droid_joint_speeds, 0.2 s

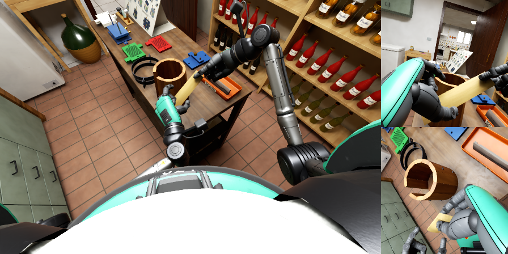R joints 17 16 -6 106 53 -93 73, 460 -89 1079, -19 89 -42, 70 -18 -70, 1, tips 14 35 124, 17 57 126, 6 45 63, -10 43 56, -22 42 51. L joints 2 20 -61 113 -72 -67 131, 410 -19 1045, 80 -41 -44, -60 -64 -48, 40, tips 15 -9 125, 15 -84 126, 6 -44 74, -10 -40 65, -21 -39 59. Torso joints 419. Base. Head -8 62. Camera 67 -9 1459, 46 -7 -89, -14 -99 0

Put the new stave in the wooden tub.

[0.03, 0.06, -0.02, -0.02, -0.02, 0.03, -0.13, 1.00, 0.000, 0.000, 0.000, 0.000, 0.000, 0.000, 0.000, 0.000, 0.000, 0.000, 0.000, 0.000, 0.000, 0.000, 0.000, -0.07, 0.38, -0.02, 0.46, 0.19, -0.01, -0.25, 0.59, 0.000, 0.000, 0.000, 0.000, 0.000, 0.000, 0.000, 0.000, 0.000, 0.000, -0.004, 0.005, 0.000, 0.000, 0.000, 0.002, 0.000, 0.000, 0.00, 0.00, 0.00]
